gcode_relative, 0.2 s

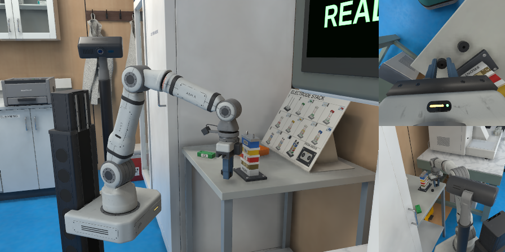R 538 -62 27, -1 0 -100, 12 99 0, 23. Base. Camera 776 -1106 430, -33 92 -21, 94 34 -2

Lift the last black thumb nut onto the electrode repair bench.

G91 G1 X-0.2 Y0.9 Z-10.4 A0.0 B0.0 C0.0 S14.6
